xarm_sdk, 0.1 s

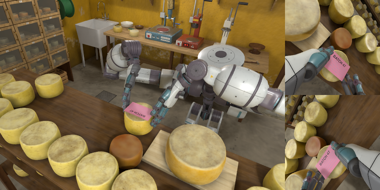R 568 -230 171, 22 91 -36, 44 -42 -79, 36, tips 73 128 92, 38 178 119, 6 189 126. L 567 -212 174, -1 -94 -35, -50 -30 81, 36, tips 72 -128 92, 38 -178 118, 6 -191 124. Camera 1208 92 694, -72 -38 -58, -49 87 4
right.set_servo_cartesian([567.8, -230.4, 170.9, -114.6, -29.2, -0.8])
right.set_gripper_position(254)
right.move_thumb(72.6, 127.6, 91.7)
right.move_index(37.9, 177.7, 118.9)
right.move_middle(6.0, 189.3, 125.7)
left.set_servo_cartesian([566.7, -211.9, 174.1, 113.6, -27.8, -12.0])
left.set_gripper_position(259)
left.move_thumb(72.5, -127.8, 91.6)
left.move_index(37.8, -178.5, 117.6)
left.move_middle(6.4, -190.6, 124.4)

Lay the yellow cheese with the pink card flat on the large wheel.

right.set_servo_cartesian([565.7, -217.6, 174.3, -110.7, -30.4, 0.6])
right.set_gripper_position(151)
right.move_thumb(72.4, 127.7, 91.7)
right.move_index(39.6, 160.2, 135.4)
right.move_middle(11.0, 174.4, 140.6)
left.set_servo_cartesian([561.1, -223.1, 178.3, 109.5, -29.2, -13.4])
left.set_gripper_position(152)
left.move_index(41.0, -160.3, 134.7)
left.move_middle(9.9, -174.2, 140.6)
